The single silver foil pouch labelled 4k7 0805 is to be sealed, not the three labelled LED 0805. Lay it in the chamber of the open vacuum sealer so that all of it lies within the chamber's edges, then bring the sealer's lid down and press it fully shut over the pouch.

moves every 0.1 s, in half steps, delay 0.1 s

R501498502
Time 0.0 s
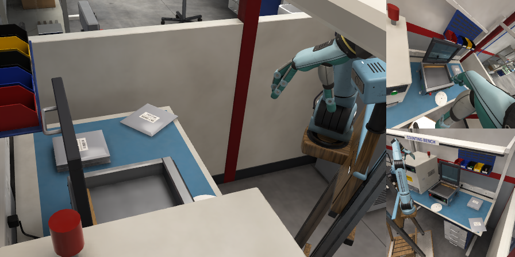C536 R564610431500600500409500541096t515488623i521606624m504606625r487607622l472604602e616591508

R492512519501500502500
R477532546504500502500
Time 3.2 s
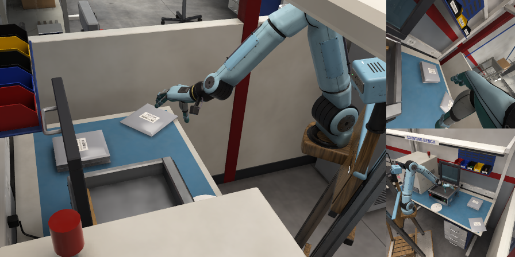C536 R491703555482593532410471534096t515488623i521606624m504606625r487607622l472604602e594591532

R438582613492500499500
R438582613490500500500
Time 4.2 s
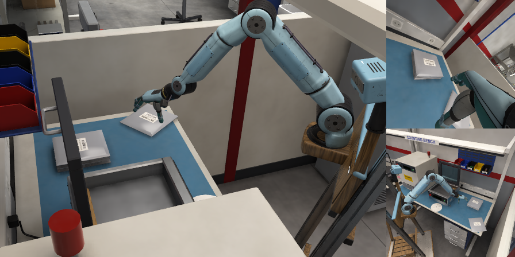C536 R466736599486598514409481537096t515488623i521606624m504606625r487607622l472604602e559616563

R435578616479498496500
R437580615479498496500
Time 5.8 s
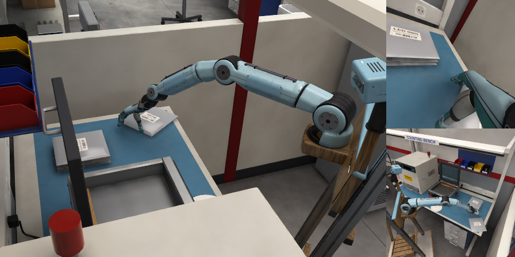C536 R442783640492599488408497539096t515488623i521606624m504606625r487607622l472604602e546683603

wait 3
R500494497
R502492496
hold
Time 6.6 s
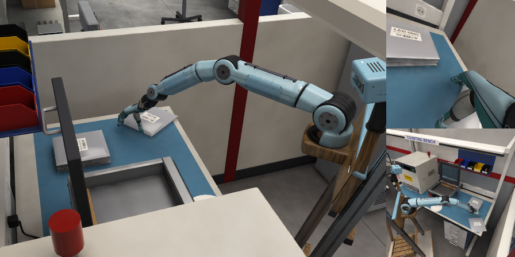C536 R442782640492599488408497538096t515488623i521606624m504606625r487607622l472604602e546682603

R502498499
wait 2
R500502497
R500506497
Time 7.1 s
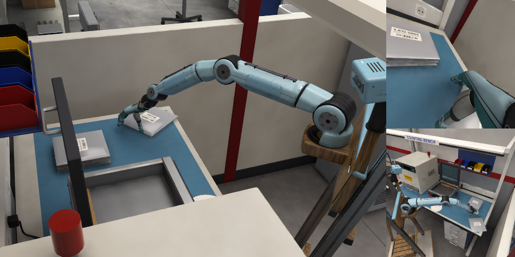C536 R442782640492599488408497539096t515488623i521606624m504606625r487607622l472604602e546682603

R499510496
R499510496
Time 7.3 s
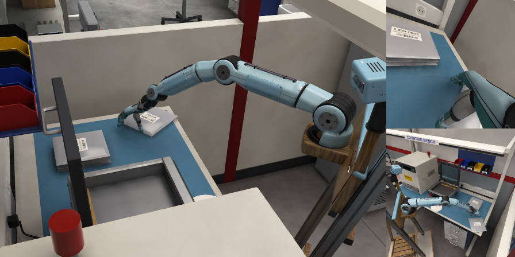C536 R442783640492599488408497539096t515488623i521606624m504606625r487607622l472604602e545682603

R499512496
R499512496
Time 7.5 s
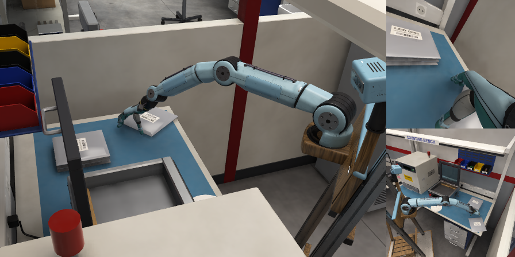C536 R441784640492599488408497539096t515488623i521606624m504606625r487607622l472604602e545683603

R500514497
R500512497
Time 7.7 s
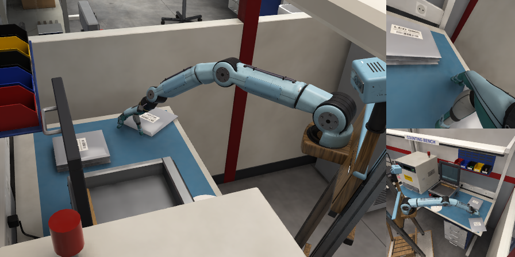C536 R441785640492599488408497539096t515488623i521606624m504606625r487607622l472604602e545684603

R502512499
R502510499
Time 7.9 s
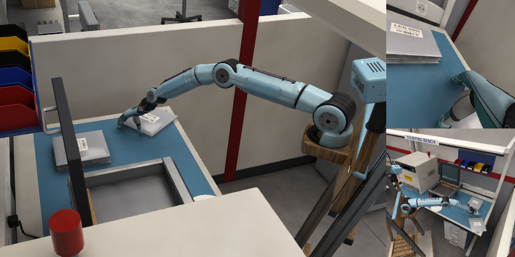C536 R441787639492599488408497539096t515488623i521606624m504606625r487607622l472604602e545686603

R502512499
R502512499
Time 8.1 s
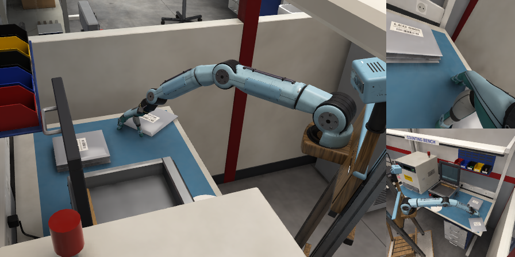C536 R441788639492599488408497538096t515488623i521606624m504606625r487607622l472604602e545687603

R502512499
R502512499
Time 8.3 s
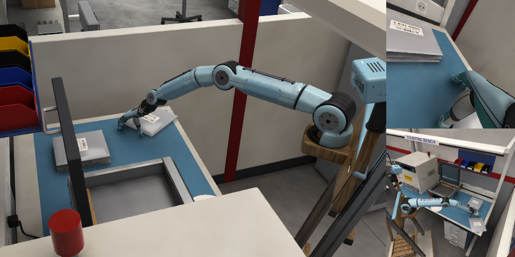C536 R441789640492599488408497539096t515488623i521606624m504606625r487607622l472604602e545688603

R502496499
R503496498
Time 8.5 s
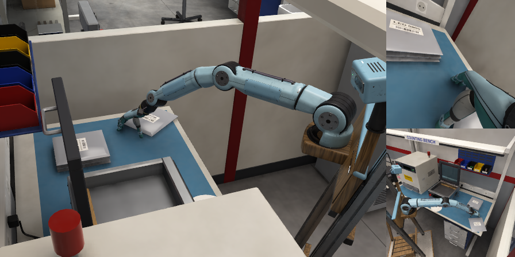C536 R441789640491599489408496539096t515488623i521606624m504606625r487607622l472604602e545689603

hold
hold
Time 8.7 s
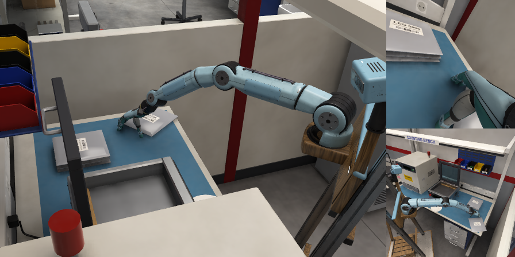C536 R441789640492599489408497539096t515488623i521606624m504606625r487607622l472604602e545688603

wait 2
R509492511
R518490527
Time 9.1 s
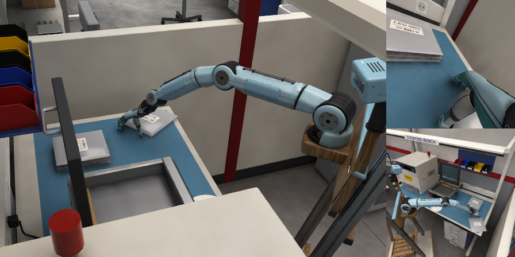C536 R441789640492599488408497539096t515488623i521606624m504607625r487607622l472604602e545688603

R521490547502510499500
R518492559502520499500
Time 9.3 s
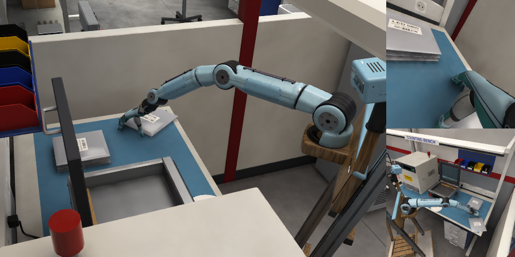C536 R443788643492599488408497539096t515488623i521606624m504606625r487607622l472604602e546688605

R511496567500532500500
R509498574500540500500
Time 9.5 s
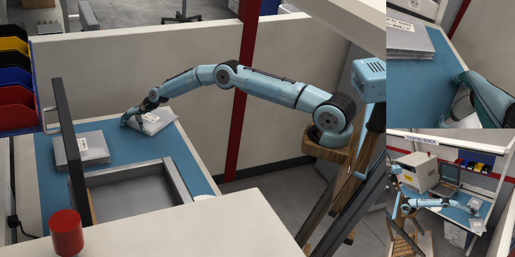C536 R444788646492599489410497544096t515488623i521606624m504606625r489607621l472604602e546688604

R510498578500546500500
R513496579500548500500
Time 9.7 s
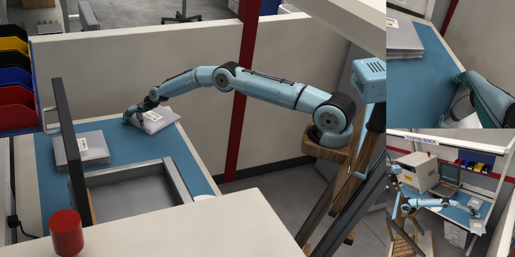C536 R444788653490599490415497553096t515488623i521606624m504606625r489607621l472604602e545690603

R517496578500548500500r498499500
R521496577500548500500
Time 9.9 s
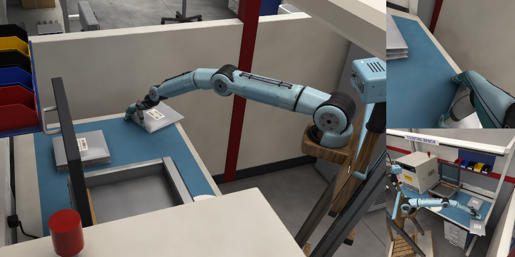C536 R445788659489599491423498564096t515488623i521606624m504606625r489607621l472604602e544693601

R526496573502548499500r497500500
R529496571502548499500
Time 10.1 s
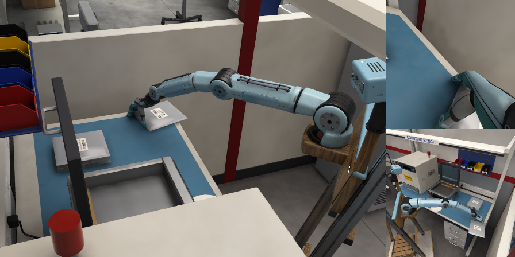C536 R447788665488599492432498573096t515488623i521606624m504606625r488607621l472604602e543696600

R535498564502544499500
R537498555500538500500
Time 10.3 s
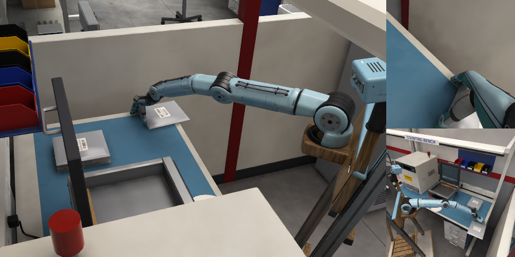C536 R449788672488599494444498583096t515488623i521606624m504606625r487607621l472604602e543702599

R530498535r499499501
R519496518
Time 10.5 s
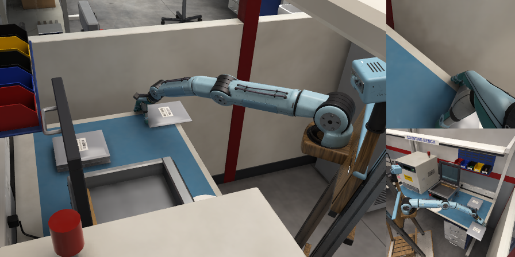C536 R451788675487599495450498587096t515488623i521606624m504606625r487607621l472604602e544703599

hold
hold
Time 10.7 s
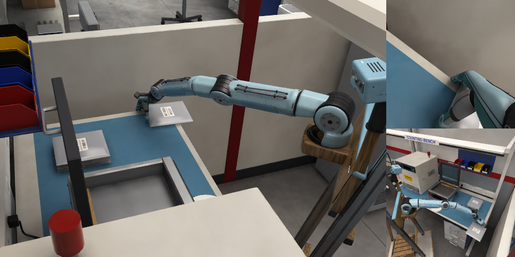C536 R453788677487599496453498588096t516488623i521606624m504606625r487607622l472604602e544702599

R503498500
hold
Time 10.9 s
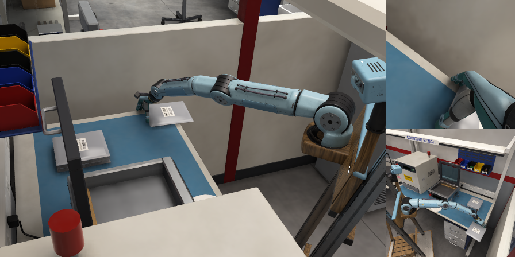C536 R453788677487599496453498588096t516488623i521606624m504606625r487607622l472604602e544702599

hold
hold
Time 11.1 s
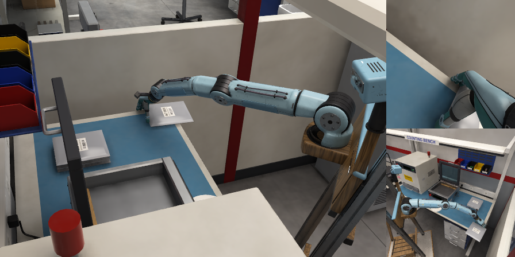C536 R453788677487599496453498588096t515488623i521606624m504606625r486607622l472604602e544703599

Rr500499500
hold
Rr501499500
R500500497
hold
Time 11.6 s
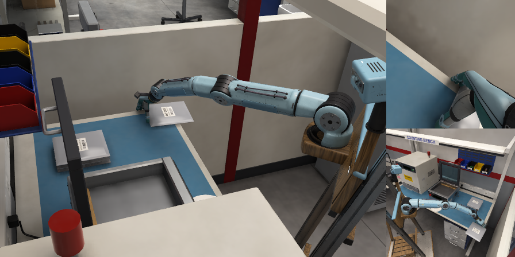C536 R453788677487599496453498588096t515488623i521606624m504606625r487606622l472604602e544703599

Rr500501500
hold
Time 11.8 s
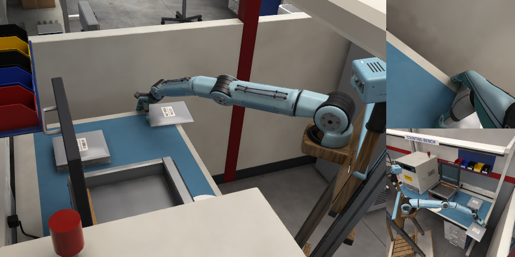C536 R453788677487599496453498588096t515488623i521606624m504606625r487606622l472604602e544703599

hold
R494468495
R488440494500504500500t500501500i500499500m500498500r500498500l500499501
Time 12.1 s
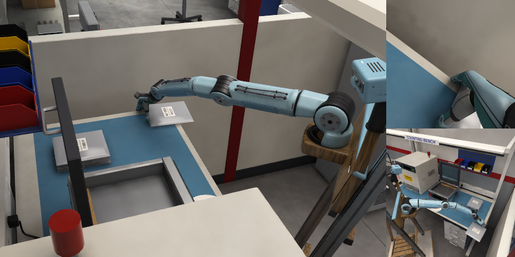C536 R453788677487599496453498588096t515488623i521606624m504606625r487607622l472604602e544703599

R496410498496514501500t500504501i500498501m500499500
R516402505488530501500t500501500i500499500m500499500
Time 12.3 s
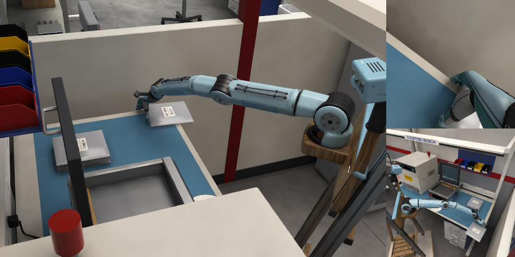C536 R451784677487599495454498589096t515489623i521605624m504606625r487606622l472604603e543699598

R548416516480546500500t500503501i500497501m500496500r500497500l500498501
R572438525474560500500t500504501i500496501m500498500r500499500l500501500
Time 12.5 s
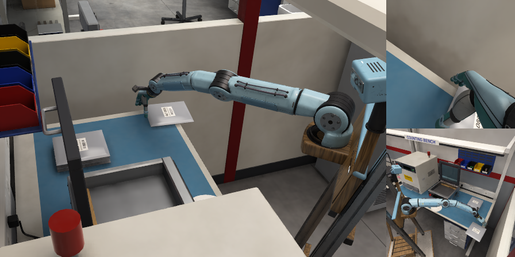C536 R453776677486599493461501592096t515490624i521604625m504605625r487605622l472603603e541691597

R592460530470568500500i500495501m500495500r500496500l500498501
R597472531470572500500t500507501m500499500r500494500l500497502
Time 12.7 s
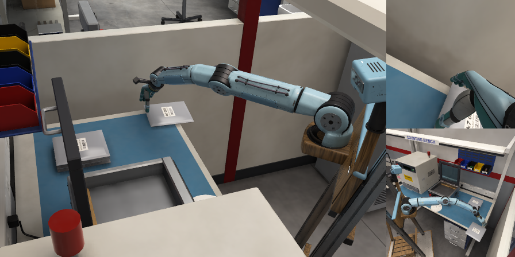C536 R456772679485598490472505596096t516492624i521602625m504603625r487603622l472602603e541688597

R598476533470572500500t500518503i500492502m500496501r500494500l500495503
R598480533470572500500t499501500i500499500m500498500r500500499l500499501
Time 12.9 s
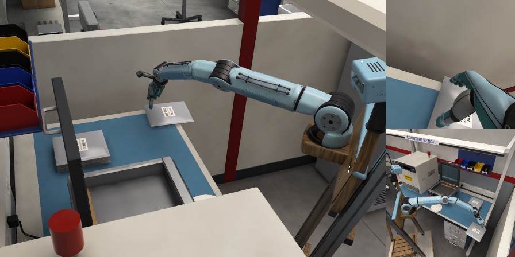C536 R464770681482597485491513599090t516495625i521599626m504601625r487601622l472600605e541684597

R598480533468572502500t499500499i500498499m500495500r500499500l500497501
R600480534468572502500r500495500l500496502
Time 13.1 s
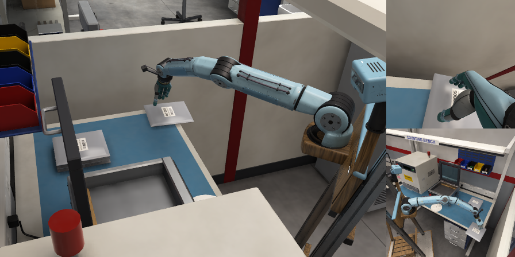C536 R471769683479596481510521597078t516504626i521595627m504600626r487598622l472598606e542682598

R600478531467572500500t500499499i500498499m500495500r500494500l500498501
R600478531467572500500t500502500i500496500m500495500r500495500l500499501
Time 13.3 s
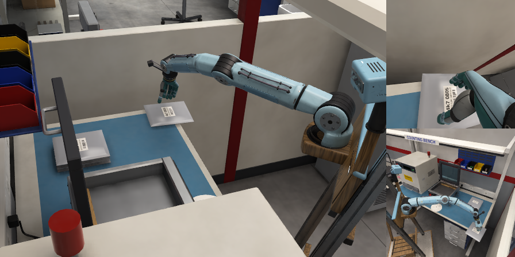C536 R478767686474594478528530591081t515499625i521595626m504597625r487598622l472596606e544680601

R603484532465570504500t500504500i500494500m500495500r500495500l501498501
R604492533465568510500t500505500i500494500m500495500r500495500l501496502
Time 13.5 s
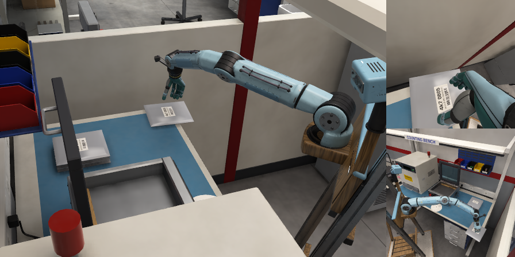C536 R488765689468591475549539578078t515500625i521593625m504593625r487593622l472595607e548678607

R604508531462562519500t500503500i500495500m500495500r500495500
R602524530460556531500t500503500i500495500m500495500r500495500l500496501
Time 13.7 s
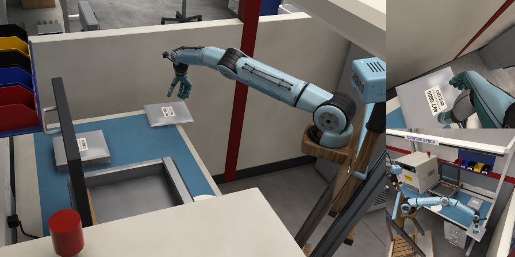C536 R493765691462589473559545567072t515503625i521590625m504591625r488590622l472593608e550678609

R596542527460546543500t500503500i500495500m500495500r500495500l500496501e572474571
R587558524462538555500t500505500i500495500m500495500r500495500l500493501e584486579
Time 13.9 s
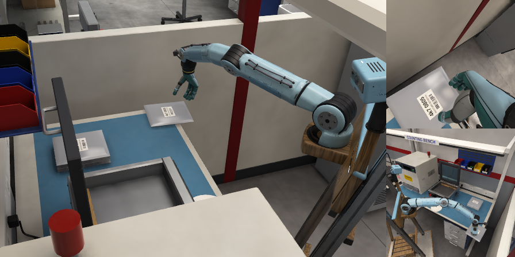C536 R503767694449581471565559548067t515504625i521586625m504587625r488587622l473590609e557674617

R577568519464530561500t500503500i500496500m500495500r500496500
R569576517466526567500t500503500i500496500m500495500r500496500l500495500
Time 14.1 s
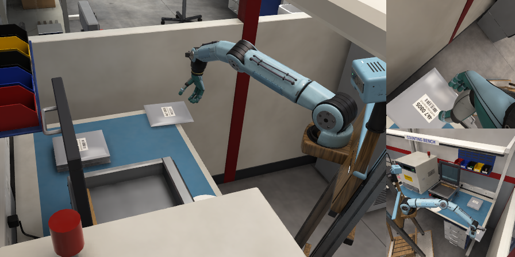C536 R507770696438572469562569538063t515506625i521584625m504585625r488584622l473588609e560674620

R565580515470522569500t500503500i500497500m500496500r500497500l500497500
R558582513471520570500t500505500i500496500m500495500r500496500l500496500
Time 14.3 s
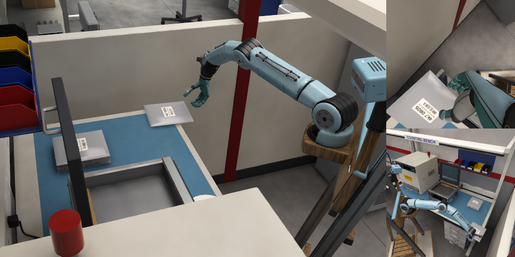C536 R512775697425558468552582526058t515508625i521581625m504582625r488582622l473584610e568675627

R535576506471518570500i500496500m500496500r500496500
R506568498474514568500t500505500i500495500m500495500r500495500l500496500
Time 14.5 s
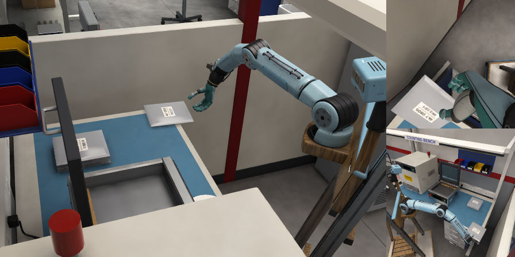C536 R517783699412535469532594514052t515511625i521579625m504579625r488580622l473581609e583683637

R469548489480510559500t500504500i500496500m500496500r500496500l500496500
R441530482486504544500t500504500i500496500m500496500r500495500
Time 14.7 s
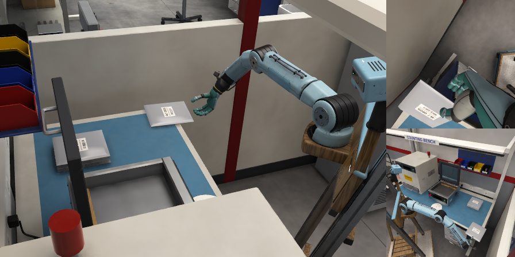C536 R518787699407521470519598507049t515513625i521577625m504577625r488577622l473579609e586688639

R423514476492502526500t500505500i500496500m500496500l500496500
R416506474t500505500i500496500m500496500r500496500l500496500
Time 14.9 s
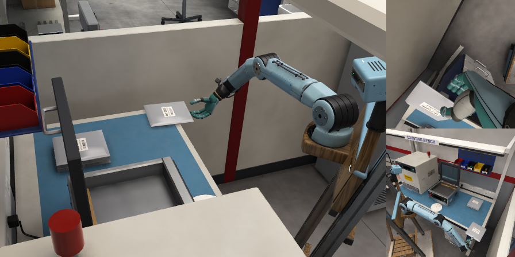C536 R513790697404504471504600501042t515516625i521574625m504574625r488574622l473577609e590700640

R418500472t500505500i500497500r500497500
R425498475t500505500l500498500
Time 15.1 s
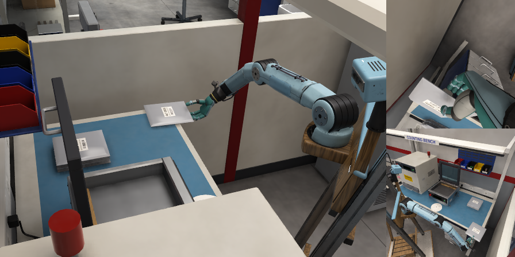C536 R508790696404501471501600500038t515518625i521572625m504572625r488572622l473575609e589702640

R447498480t500507499i500497500m500498500
Rt500502500i500499500m500499500
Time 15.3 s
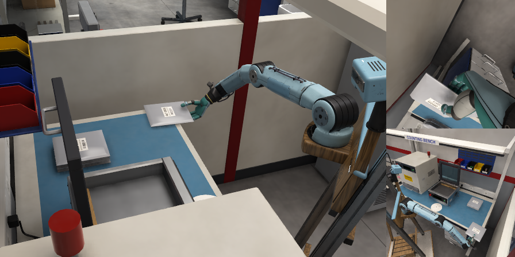C536 R502790694404500471500600500034t515521625i521570625m504570625r488571622l473573609e586704638

Rt500501500
R498496497501500502500i500501500
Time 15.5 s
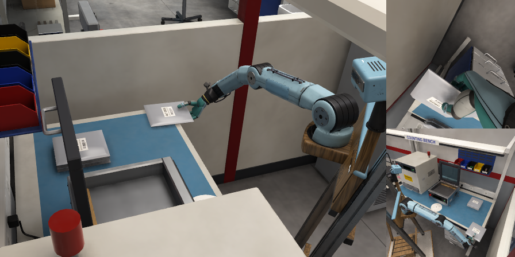C536 R498790693404500471500600500029t515525624i521569625m504569625r488570622l473573609e584705637

R500496497
hold
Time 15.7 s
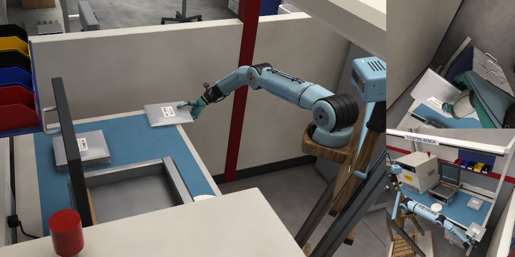C536 R498790693404500471500600500030t515524625i521569625m504569625r488570622l473573609e584705637

hold
R502496499t500503500i500498500m500498500r500498500l500499500
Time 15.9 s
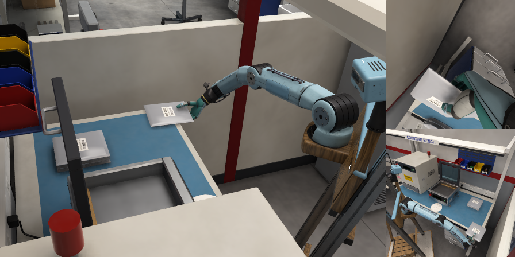C536 R498790693404500471500600500031t515524625i521570625m504569625r488570622l473573609e584705637

Rt500506500i500495500m500495500r500495500l500496500
hold
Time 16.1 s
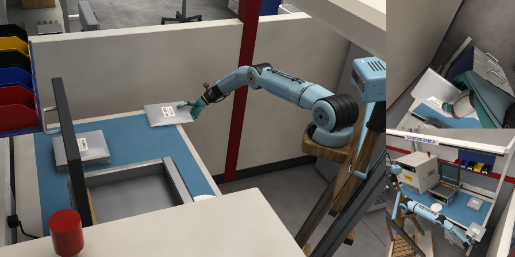C536 R498790693404500471500600500026t515526625i521568625m504568625r488569622l473572609e584705637

Rt500505500i500495500m500495500r500495500l500495500
Rt500505500i500495500m500495500r500495500l500495500
